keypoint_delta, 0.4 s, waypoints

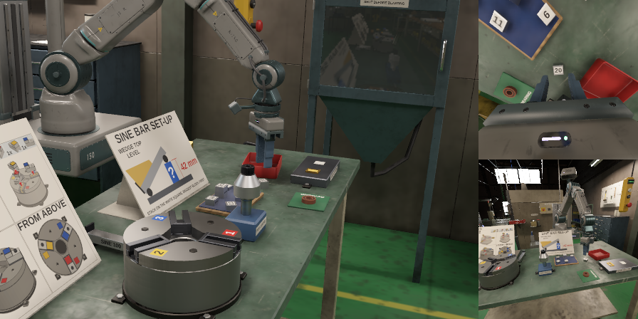R 81 444 1447, 0 100 1, -40 -1 92, 37. Base. Camera 519, 1 29 96, 100 -4 0

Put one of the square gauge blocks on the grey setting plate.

R500555499499501500500501500 B500500500
